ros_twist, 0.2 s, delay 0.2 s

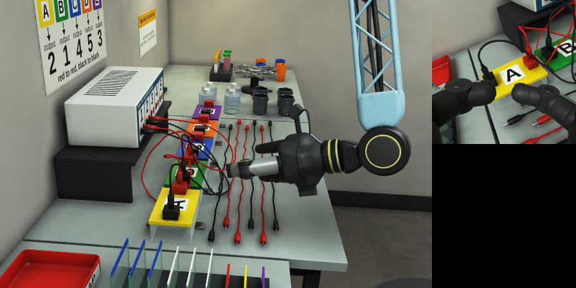R 514 514 164, 95 8 -32, -2 -95 -30, 16, tips 0 -21 158, 30 125 156, 0 18 160, -30 125 157. Base. Camera 214 1235 550, 39 -83 -39, -90 -44 2

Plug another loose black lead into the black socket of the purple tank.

twist: {linear: {x: -0.008, y: -0.041, z: 0.038}, angular: {x: 0.48, y: 0.81, z: -0.56}}
gripper: {position: 0.016}
thumb: {thumb_x: 0.000, thumb_y: 0.000, thumb_z: 0.000}
index: {index_x: 0.000, index_y: 0.000, index_z: 0.000}
middle: {middle_x: 0.000, middle_y: 0.000, middle_z: 0.000}
ring: {ring_x: 0.000, ring_y: 0.000, ring_z: 0.000}
cmd_vel: {linear: {x: 0.000, y: 0.000}, angular: {z: 0.00}}
